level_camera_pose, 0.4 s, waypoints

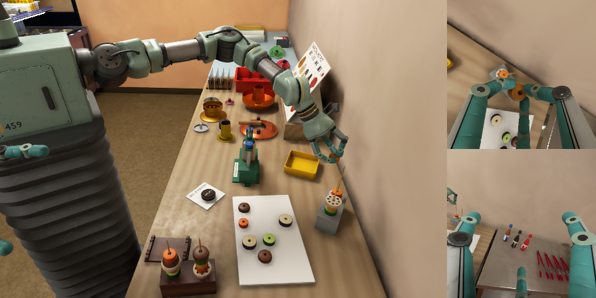R -302 259 276, 98 7 -18, -19 14 -97, 142, tips 0 -82 147, 71 41 147, -71 41 147. L 336 523 709, 57 78 -25, 66 -62 -42, 21, tips 0 13 142, 21 -7 145, -20 -5 145. Base. Camera 764, -1 57 82, 100 2 0
R425565319598507482481514403142t500500500i500500500m500500500 L584631427557578475566438458021t500500500i500500500m500500500 B500500500

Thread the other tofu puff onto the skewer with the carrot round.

R425565319598507481481514403142 L593632427557578474566438458006t500499499i484504494m515502494
